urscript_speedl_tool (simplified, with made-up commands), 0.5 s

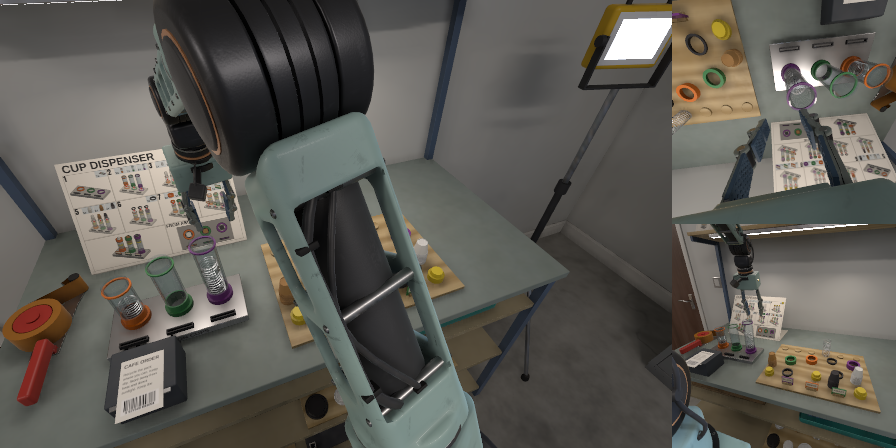R -259 436 535, -13 97 23, -86 0 -50, 55. Base. Camera 691, 0 65 76, 100 0 0

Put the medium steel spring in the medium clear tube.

speedl(in_tool([-0.011, -0.220, 0.042, 0.01, 0.07, 0.06]), a=5)
rq_move(154)
set_base([0.000, 0.000, 0.000])
